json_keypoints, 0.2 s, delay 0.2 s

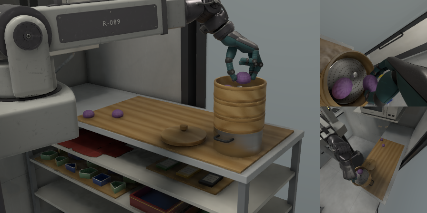R 661 -108 260, -10 -19 -98, 89 -46 0, 39, tips 15 18 122, 23 71 122, 6 72 123, -9 31 77, -18 32 69. Base. Camera -195 -826 523, 57 76 -31, 79 -61 -2
{"arm": {"points": [672.5, -84.8, 377.5, 634.7, -94.4, 260.3, 687.0, -121.5, 260.4], "thumb": [14.8, 17.6, 122.0], "index": [23.2, 70.8, 122.4], "middle": [6.1, 72.1, 122.9], "ring": [-8.7, 30.7, 76.6], "little": [-17.9, 31.9, 68.6]}, "base": [0.0, 0.0, 0.000]}

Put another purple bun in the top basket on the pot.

{"arm": {"points": [672.2, -86.0, 335.7, 634.4, -95.6, 218.5, 686.8, -122.7, 218.6], "thumb": [14.8, 18.6, 122.0], "index": [24.2, 72.8, 123.4], "middle": [6.1, 74.1, 122.9], "ring": [-8.7, 31.7, 76.6], "little": [-17.8, 32.4, 69.0]}, "base": [0.0, 0.1, 0.000]}
